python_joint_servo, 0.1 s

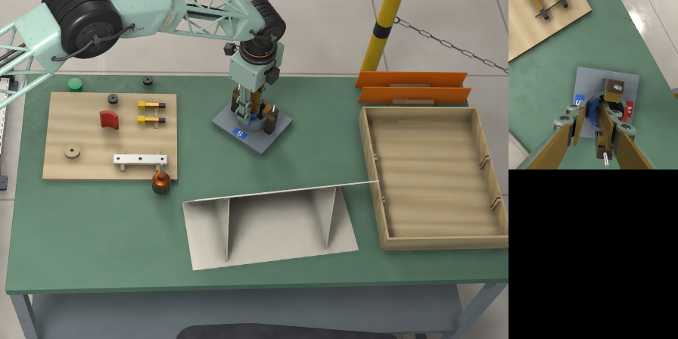R joints 1 63 58 1 57 66, 1062 -14 86, 2 1 -100, 93 38 2, 30. Torso joints 155. Base. Camera 249 -1007 1740, 37 42 -83, 84 -53 10
arm.servo_j([0.017, 1.108, 1.016, 0.011, 0.996, 1.160])
arm.gripper.move(0.030)
torso.move(0.155)
base.move(0.000, 0.000, 0.000)

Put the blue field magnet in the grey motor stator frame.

arm.servo_j([0.016, 1.107, 1.017, 0.011, 0.995, 1.160])
arm.gripper.move(0.036)
